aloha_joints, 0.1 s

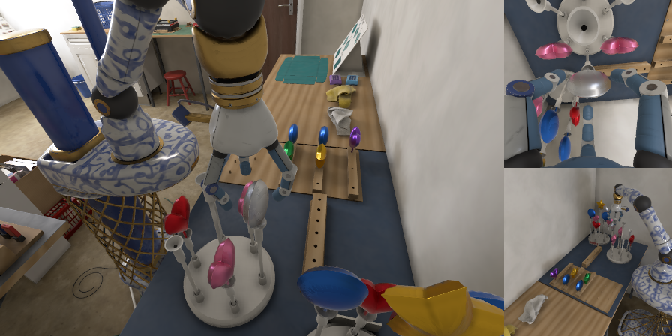R joints 3 36 -48 72 27 83 -102, 510 -265 325, 1 2 -100, 59 81 2, 73, tips 0 -45 147, 39 22 147, -39 22 147. Torso joints 573. Base. Camera 601 -533 600, -23 73 -64, 97 24 -7
[0.050, 0.635, -0.835, 1.251, 0.480, 1.449, -1.778, 0.51, 0.000, -0.045, 0.147, 0.039, 0.022, 0.147, -0.039, 0.022, 0.147, 0.573, 0.000, 0.000, 0.000]

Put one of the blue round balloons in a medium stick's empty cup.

[0.032, 0.620, -0.868, 1.195, 0.480, 1.525, -1.760, 0.52, 0.000, -0.045, 0.147, 0.039, 0.022, 0.147, -0.038, 0.022, 0.147, 0.575, 0.000, 0.000, 0.000]
